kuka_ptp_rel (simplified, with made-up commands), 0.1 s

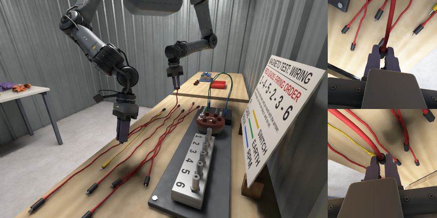R joints 26 33 -49 69 -41 -56 -25, 506 -322 101, 23 -24 -94, 95 27 17, 13. L joints -3 29 -73 115 14 -94 33, 157 75 155, 4 14 -99, -46 -88 -14, 13. Torso joints 742. Base. Camera 982 -361 396, -85 36 -39, 39 92 -2

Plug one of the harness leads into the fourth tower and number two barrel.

R: PTP_REL {A1 0.02, A2 -1.24, A3 2.42, A4 -0.65, A5 -1.73, A6 0.93, A7 1.66}
R: GRIP(0.0)
L: PTP_REL {A1 4.17, A2 -1.13, A3 -2.81, A4 -0.21, A5 0.44, A6 -0.88, A7 4.41}
L: GRIP(0.0)
